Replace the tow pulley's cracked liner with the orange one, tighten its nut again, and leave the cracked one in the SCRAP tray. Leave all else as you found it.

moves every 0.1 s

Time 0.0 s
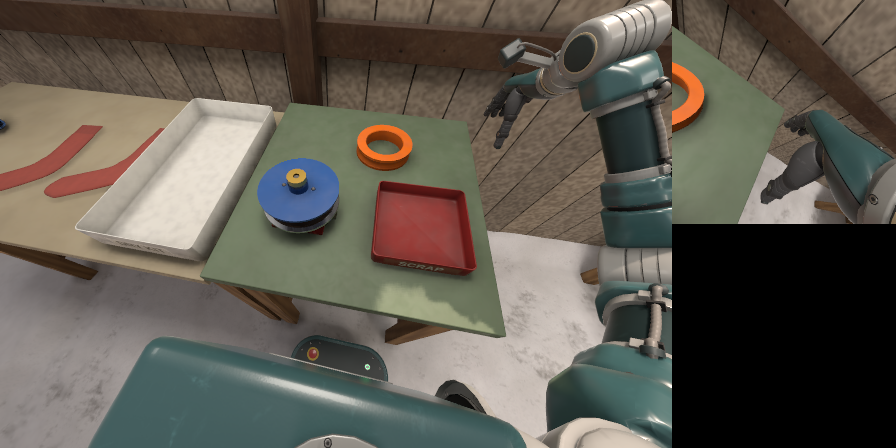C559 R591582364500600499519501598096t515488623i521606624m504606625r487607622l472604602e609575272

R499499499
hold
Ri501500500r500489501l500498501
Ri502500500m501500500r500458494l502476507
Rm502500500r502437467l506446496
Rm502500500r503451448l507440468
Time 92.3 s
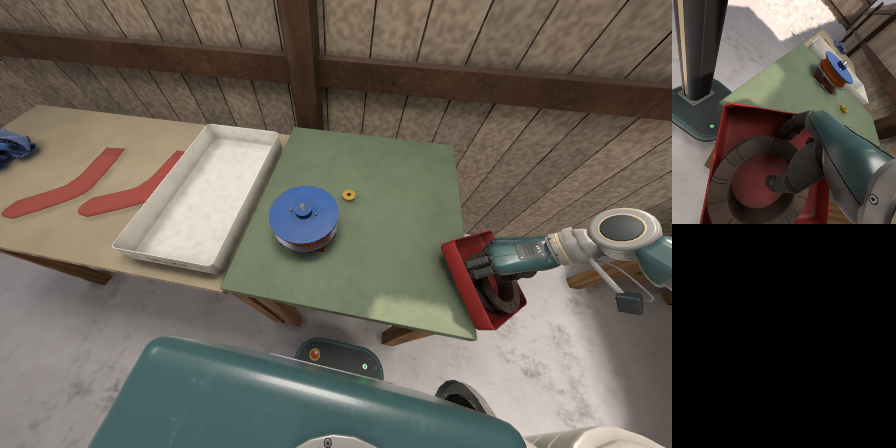C559 R588628290499600500400499508068t515505624i524588625m506588625r490540566l478539560e626555216

R497500499m500502500
hold
R500498499
R503497498
R512494497m501502499
R521492495
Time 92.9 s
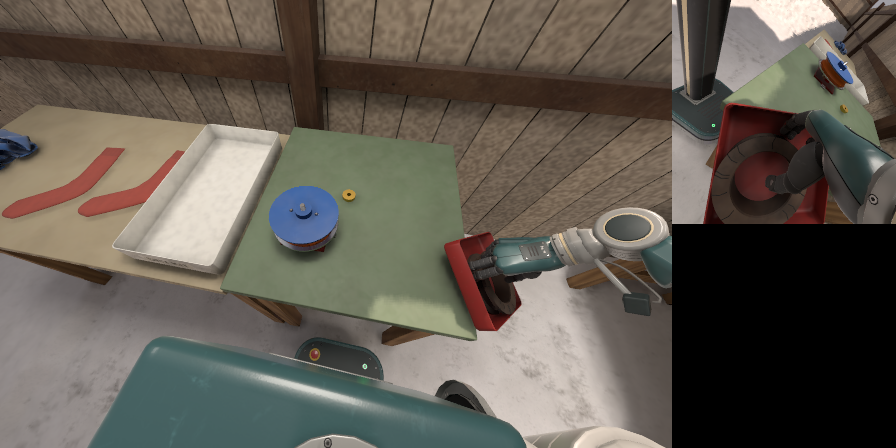C559 R590627289499600500400499507068t515505624i524588625m506588625r490540566l478539560e626554215

R534493494
R541496493
R538501493
R529504494
R520505497m500500501
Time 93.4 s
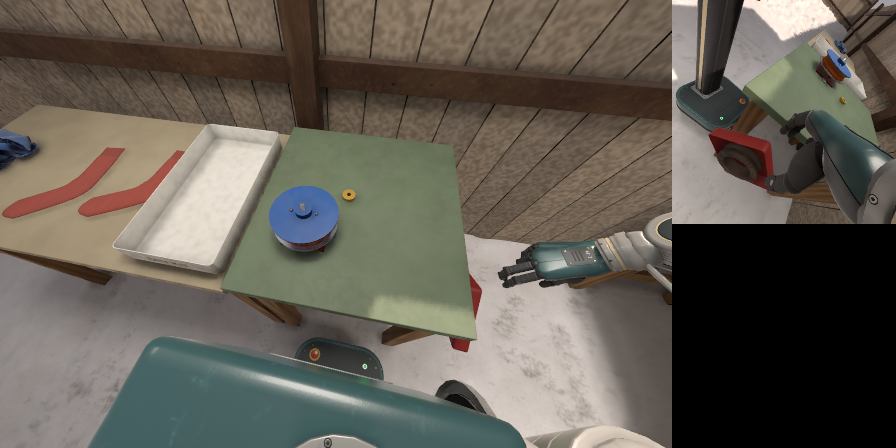C559 R607626287499600500400499507069t515505624i524588625m507589625r490540566l478539560e625553212

R513504498m500499501
R507503498
R503502498
R500500499
hold
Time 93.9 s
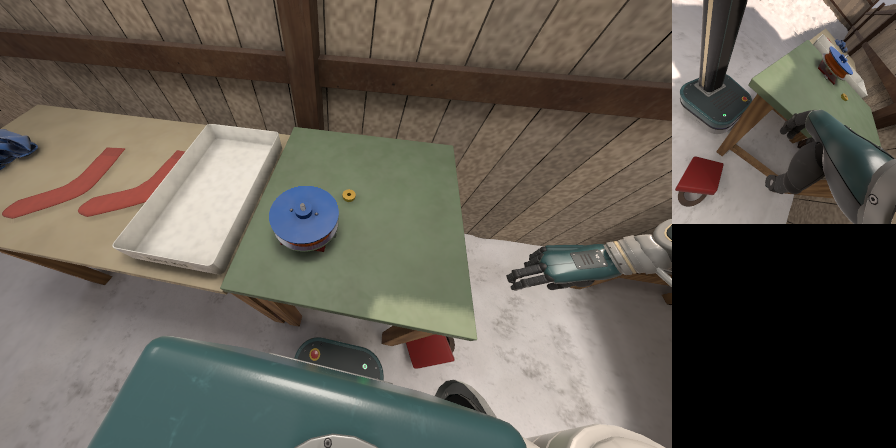C559 R613628286500600500400500507069t515505624i524588625m507589626r490540566l478539560e625554212

R499499500
hold
hold
hold
R497498498
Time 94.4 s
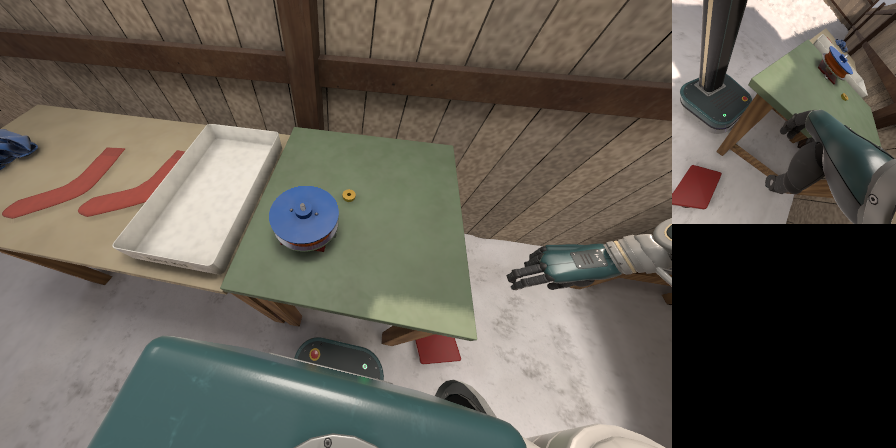C559 R613628286500600500400500507069t515505624i524588625m507589626r490540566l478539560e625554212

R494497496
R488494490
R481492484
R473494476
R468497472e493495472
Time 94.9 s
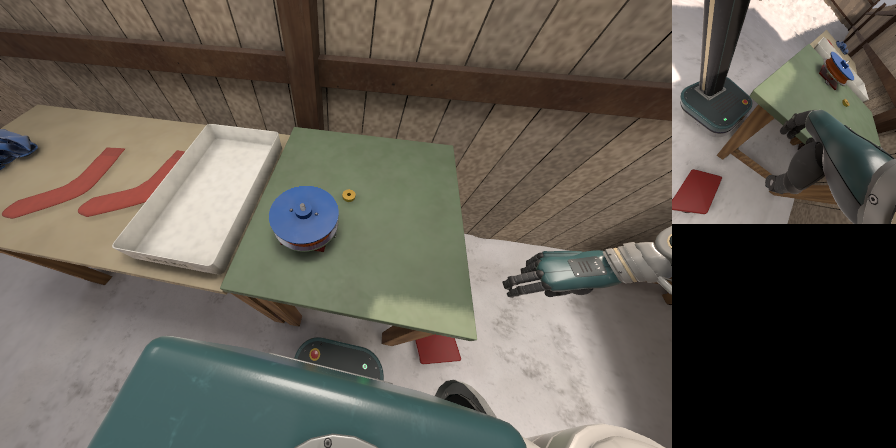C559 R606626280500600500400500507069t515505624i524588625m507589626r490540566l478539560e624551205

R470501475
R476504481
R484506487
R489505491
R493503495
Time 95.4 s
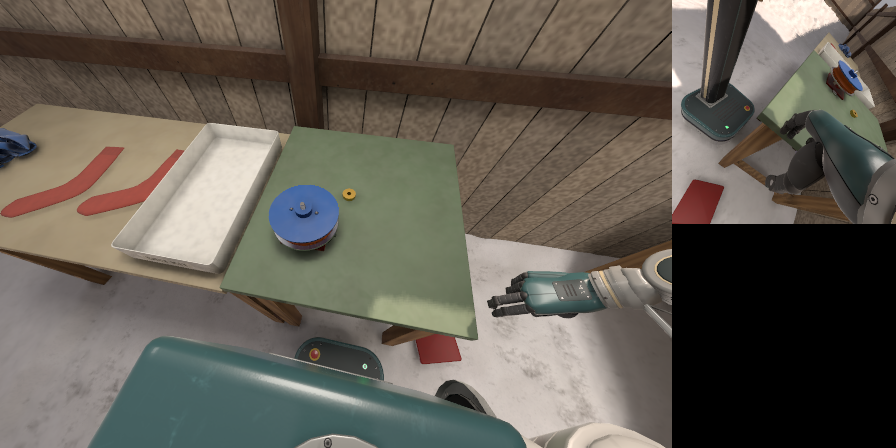C559 R595626271500600500400500507069t515505624i524588625m507589626r490540566l478539560e622548198

R496502497
hold
R499500499
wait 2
R499498500
R499496500
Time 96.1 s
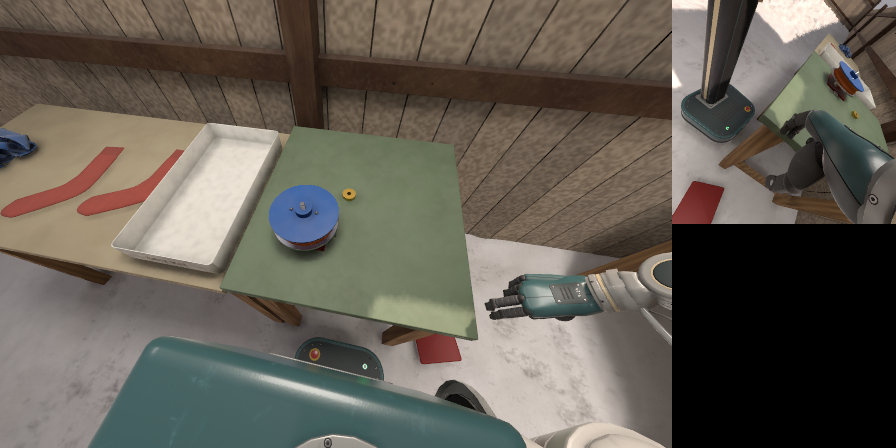C559 R594627270500600500400500507069t515505624i524588625m507589626r490540566l478539560e621548197

R499492499
R498487499
R497480502
R493474506
R481476517
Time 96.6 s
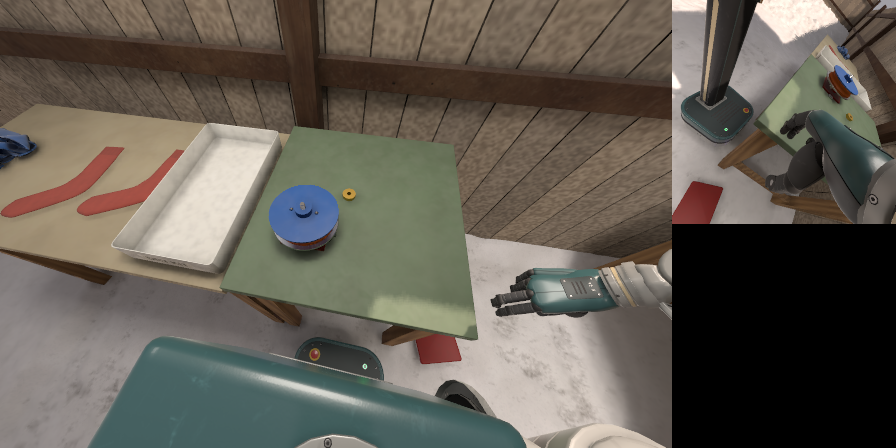C559 R594619271500600500400500507069t515505624i524588625m507589626r490540566l478539560e621548196

R469482530
R459491540
R455496545
R453499546e510512557
R453499546e506509559
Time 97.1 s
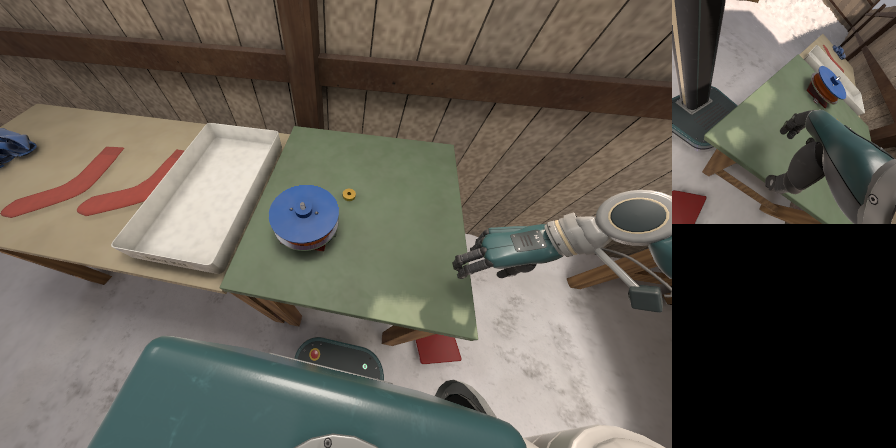C559 R574615290500600499400500507069t515505624i524588625m507589626r490540566l478539560e626554217

R453499545e500507562
R453500545
R453500545
R453500545
R453499544e481504559
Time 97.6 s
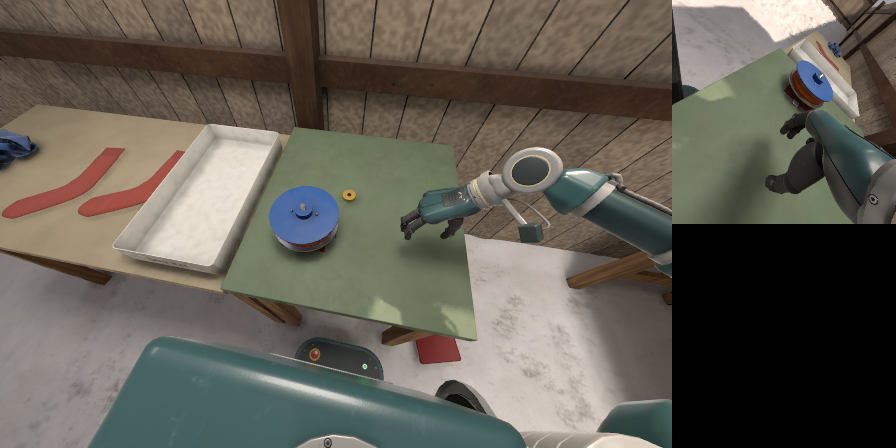C559 R551616313500600499400500507069t515505624i524588625m507589626r490540566l478539560e622559250

R453499544
R453498545
R454499545
R454499545e464503549
R454501543e461501546
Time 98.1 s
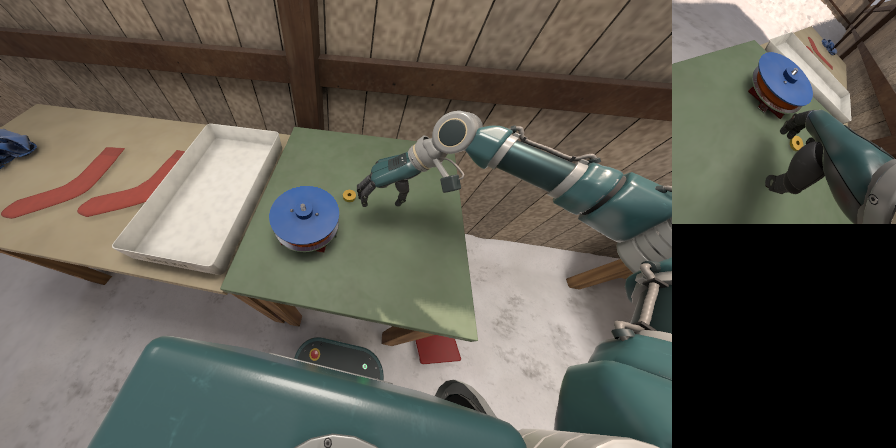C559 R527615337501600499400501507069t515505624i524588625m507589626r490540566l478539560e606561279

R457505541e459504541
R462512536e461509533
R475520524e472513520
R487526512e484515509
R497523504e494512502
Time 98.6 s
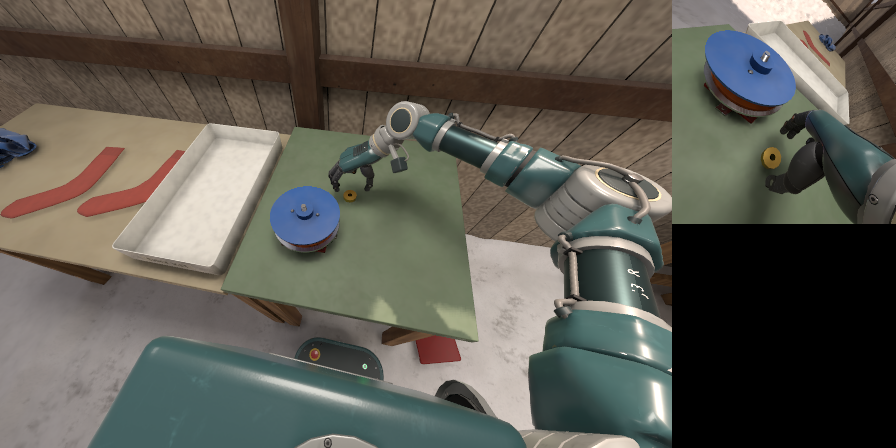C559 R511623352501600499400501507069t515505624i524588625m507589626r490540566l478539560e590565293

R499517500
R500510499
R499506499
hold
R499500499
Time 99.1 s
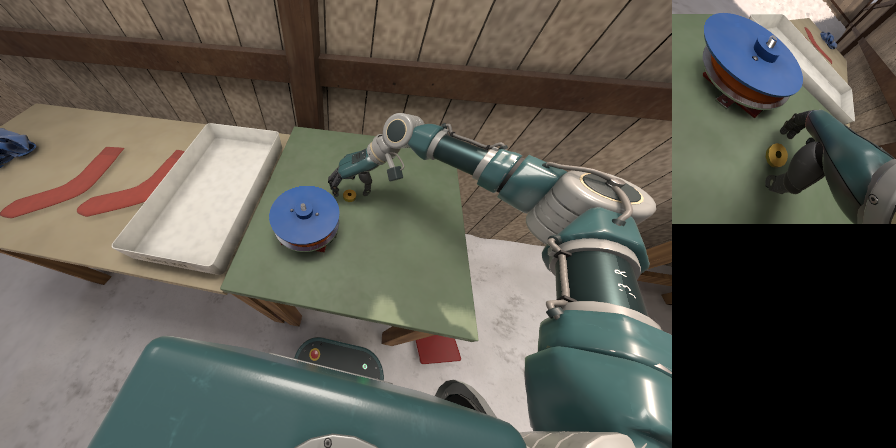C559 R511628352500600500400500507069t515505624i524588625m507589626r490540566l478539560e589567294

hold
hold
R499502500t500503500i500497500m500497500
R499505500t500509500i500491500m500492500
R498510501t500512500i500488500m500488500
R498512501t500511500i500488500m500488500
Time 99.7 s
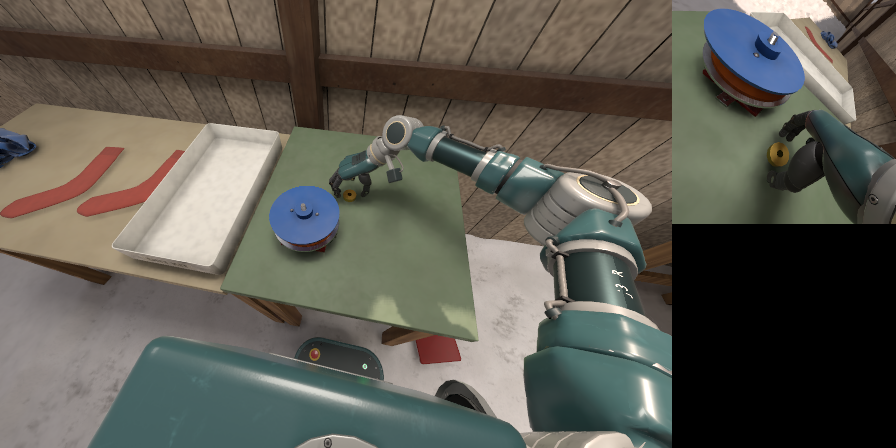C559 R511630353500600500400500507053t515513624i524580625m507581626r490540566l478539560e589569294

R498510501t500510500i500488500m500487500
R498506500t500509500i500493500m500493500
Rt500508500i500495500m500500499
Rt500503499i500498500m500497499
Rt501511497i499493498m499491497r500501498l501500498
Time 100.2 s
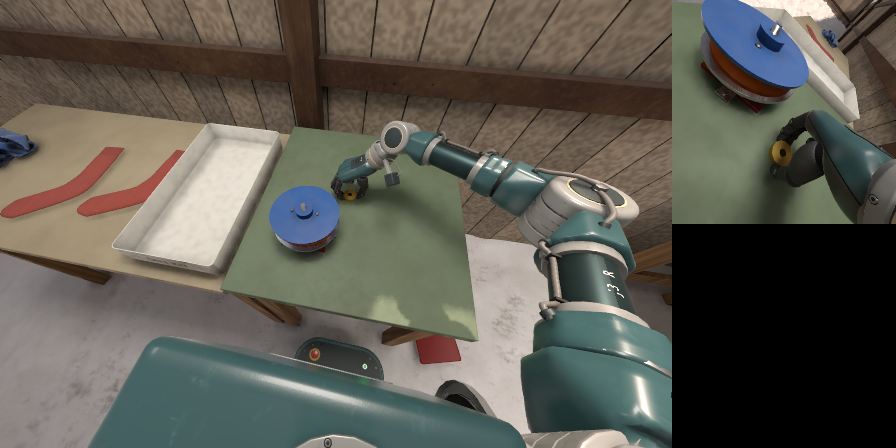C559 R511633353500600500400500507034t515522625i524570626m507572625r490540566l478539560e588570294

Rt502519495i498489497m499487496r500500497
Rt502520495r500500497l501500497
Rt502522494i499488497m500489497r500500497
R499498499500499500500t502523494i499488497m500489497r500500497l501500497
R499496499500497500500m500488497r500500497
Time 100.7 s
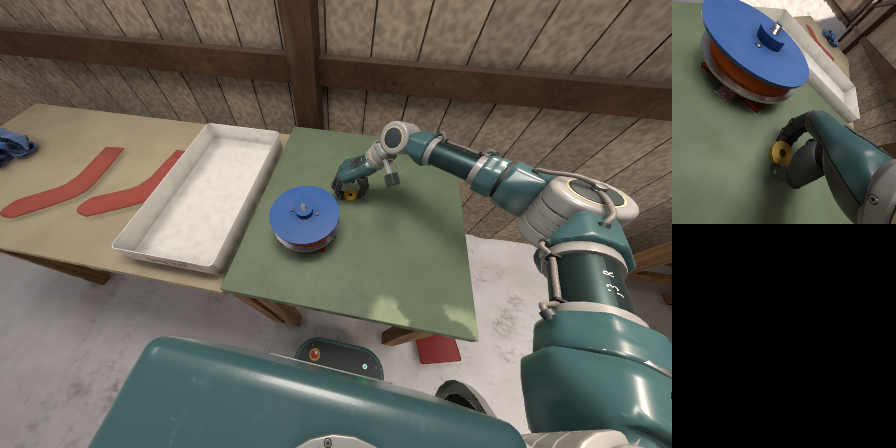C559 R511633353500600500400500507031t515523624i524568625m506569625r490540562l479539556e588570294

R499493499500494501500t502524493i498488497r500500497l500500498
R499490499500491500500m500488496r500501497l500500498
R499486499500487500500t503525493i498487497l500500498
R498479500500481500500r500501498l500501498
R499475500500475500500e481489513
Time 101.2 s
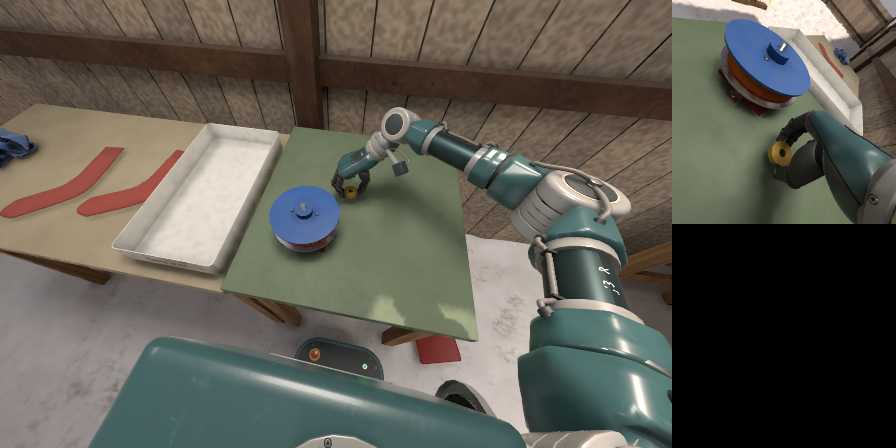C559 R511628353500600500400500491031t515523624i524568625m506568626r490541558l479540553e584569296

R499469499500469499500e475482517
R498464498500464499500i498487496r499501499l500501499
R496463497500462499500
R495464496500461500500
R493467493500460500500t502525493r500501499
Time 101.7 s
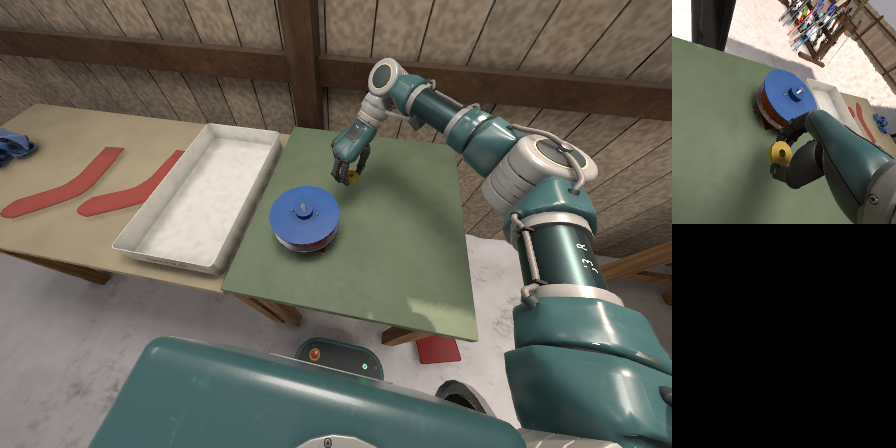C559 R510612353500600500423500437031t515522624i524568625m506568626r490542556l478541551e570560304

R491472491500460499500e460481512
R486478487500460499500e461477511
R482482484500460499500
R478488479501460499500
R474493476501461499500e470478503
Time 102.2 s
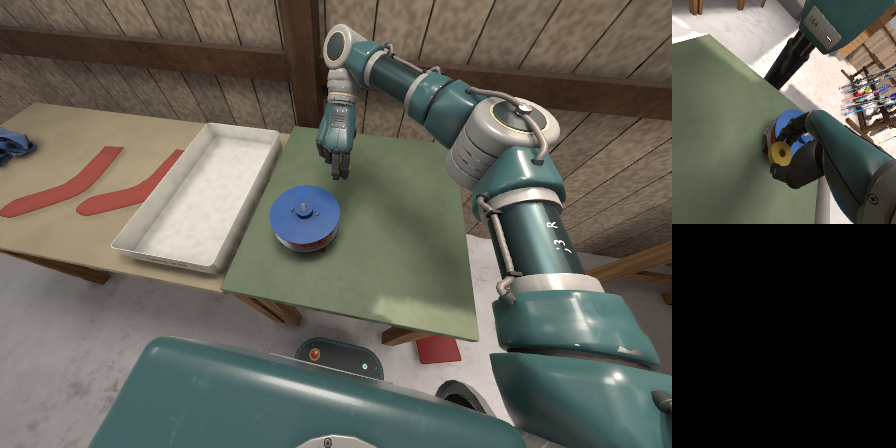C559 R503598346499600500490500400031t515522624i524568625m506568626r490543556l478541551e553551309

R472498474500461499500e470473501
R471499473500461499500e469475500
R470500472500460500500e471483499
R471500473500461500500e472486498
R475502476500464500500e475490498
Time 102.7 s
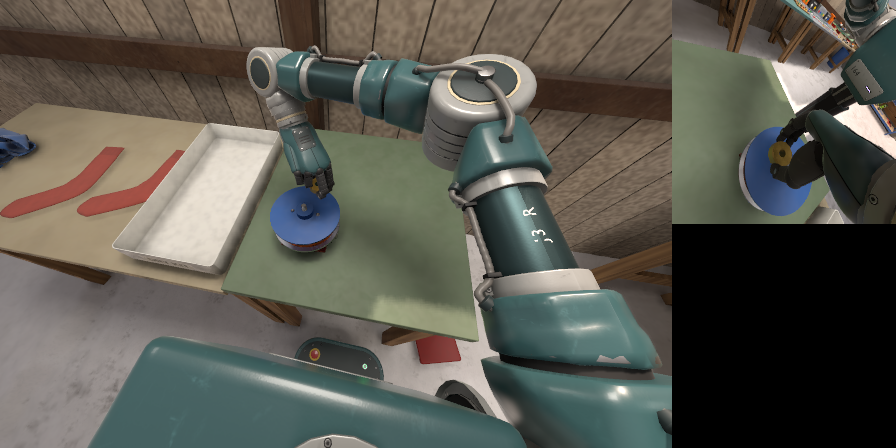C559 R489599333500600500557500418031t515522624i524568625m506568626r490543556l478541551e539540309

R479504480500469500500e478493498
R485504486500475500500
R490504490500481500500
R495505494500487500500
R498505496500491500500
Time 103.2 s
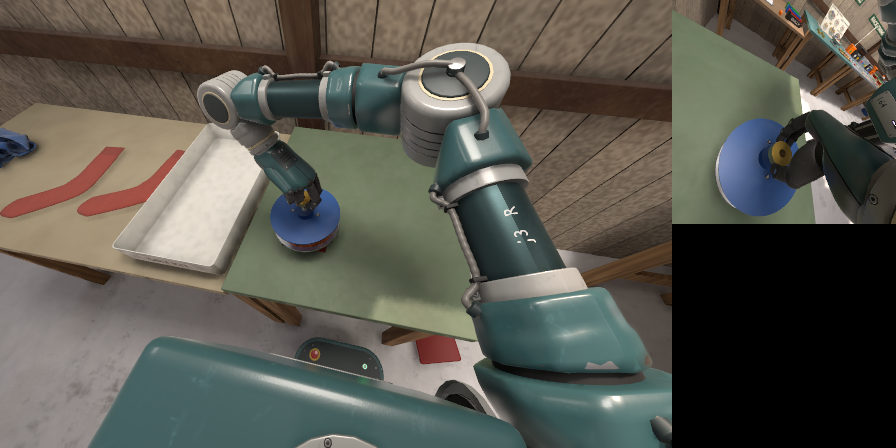C559 R482601326500600500586500448031t515522624i524568625m506568626r490543556l478541551e532538308

R500503498500495500500
R500501499
hold
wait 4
R501499498
hold
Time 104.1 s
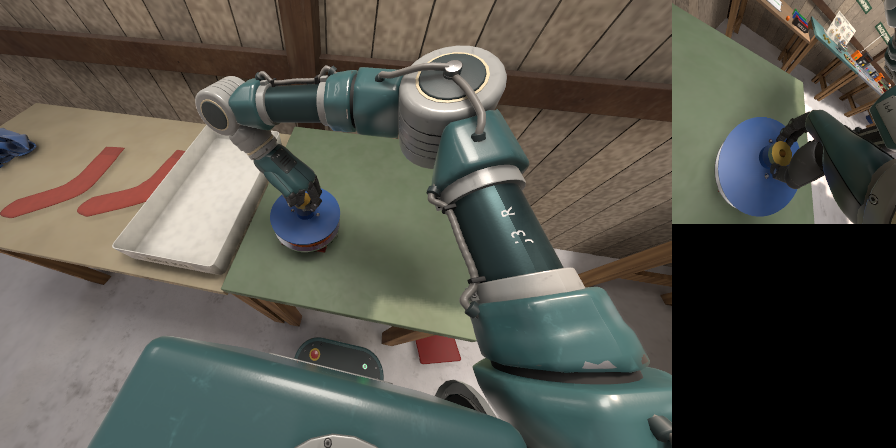C559 R482602326500600500588500452031t515522624i524568625m506568626r490543556l478541551e532539308

hold
R500500499
hold
R500500499500499500500
R501499498
R502499497
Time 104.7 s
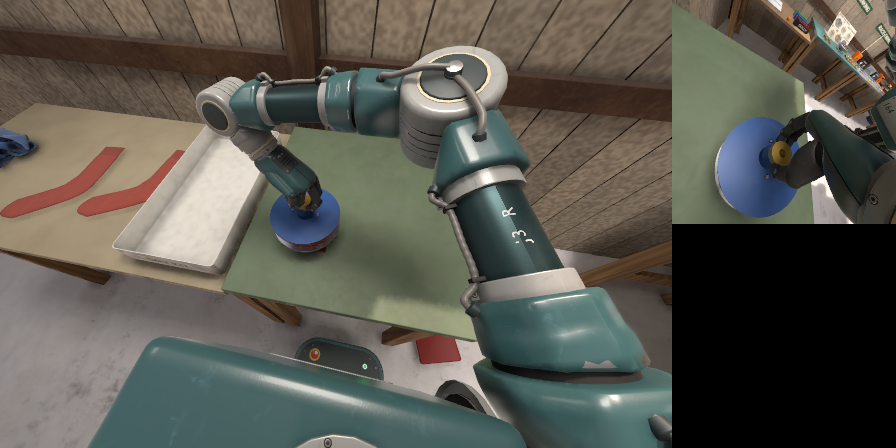C559 R482603326500600499588500453031t515522624i524568625m506568626r490543556l478541551e532539308

R502500497
R501502498
R500503499
R500504499e502508501
R500504499e502508501
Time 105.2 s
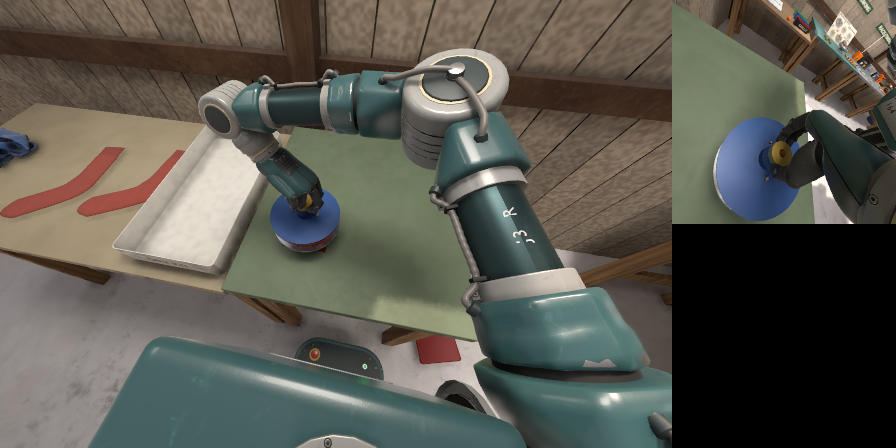C559 R483604325500600500588500453031t515522624i524568625m506568626r490543556l478541551e533540308

R500504499e501508501
R500499499e499500500
hold
hold
hold
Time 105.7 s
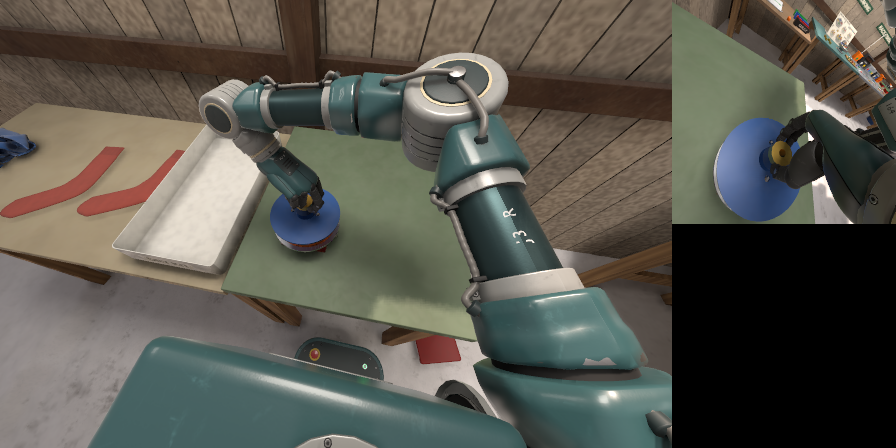C559 R483603326500600500588500453031t515522624i524568625m506568625r490543556l478541551e533540308

R499500498
hold
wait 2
R499501499
hold
R500501499
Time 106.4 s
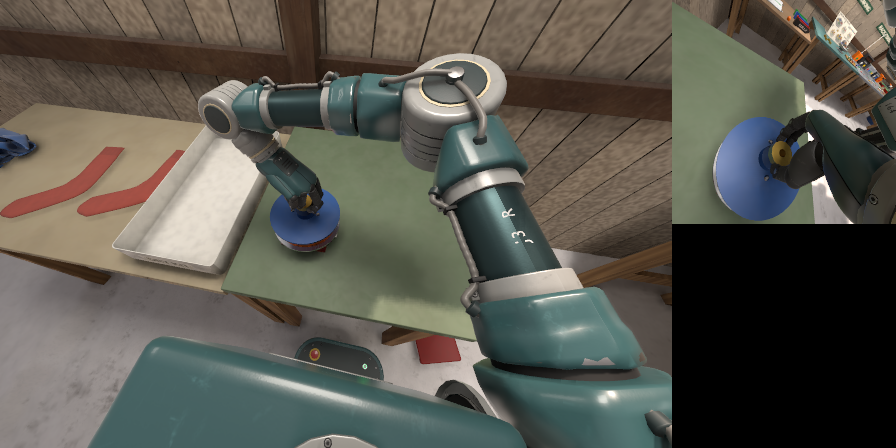C559 R483604325500600500588500453031t515522624i524568625m506568625r490543556l478541551e533540308

hold
hold
R500497499
R501498498
R500499498
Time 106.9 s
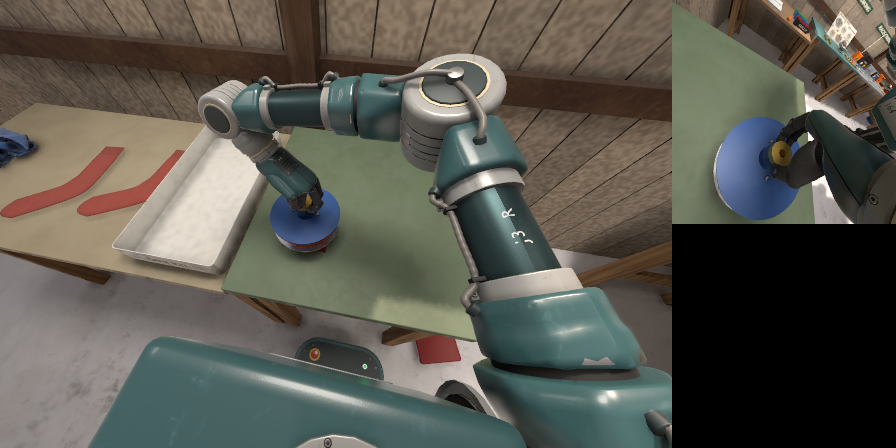C559 R483604325500600500588500453031t515522624i524568625m506568625r490543556l478541551e533540308

R500501499
R500502499
hold
R500501499
R500501499
